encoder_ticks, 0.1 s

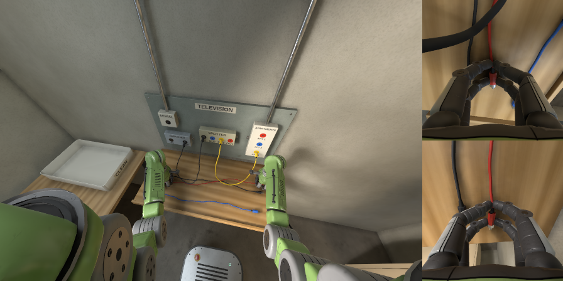R joints 4 12 6 81 41 -117 36, 527 -218 15, 7 3 -100, 100 -1 7, 0, tips 18 -7 147, 18 8 147, -18 8 146, -18 -15 145. L joints 21 -8 33 72 140 120 126, 448 330 15, 1 -3 -100, -99 -14 0, 0, tips 18 7 147, 18 -8 147, -18 -11 146, -18 13 146. Torso joints 829. Base. Head 9 48. Camera 108 13 824, 66 11 -74, 16 -99 0
2090,2185,2120,2966,2514,719,2462,0,18,-7,147,18,8,147,-18,8,146,-18,-15,145,2284,1962,2427,2862,3646,3418,3484,0,18,7,147,18,-8,147,-18,-11,146,-18,13,146,829,0,0,2048,2152,2595

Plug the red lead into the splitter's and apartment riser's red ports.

2089,2187,2118,2962,2508,726,2461,0,18,30,120,18,-41,105,-18,-36,108,-18,29,113,2282,1962,2429,2860,3640,3424,3482,0,18,-30,120,18,42,104,-18,36,108,-18,-35,109,829,0,0,2048,2153,2593
